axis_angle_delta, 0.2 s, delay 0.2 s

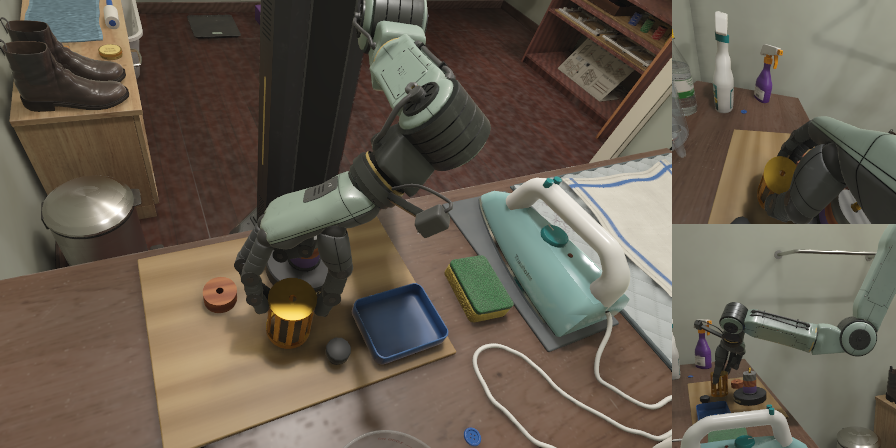R 505 -390 87, 26 -18 -95, -58 -81 -1, 50, tips 20 20 149, 31 89 150, 8 89 150, -13 51 68. Camera 727 -541 532, -50 44 -74, 51 85 15

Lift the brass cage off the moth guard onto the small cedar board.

position: -0.1 0.1 -1.0; rotation: -0.38 -0.90 0.23 0.1; gripper: 3.6; thumb: 0.0 0.3 0.0; index: 0.0 -0.1 0.0; middle: 0.0 -0.2 0.0; ring: 0.0 0.1 0.0
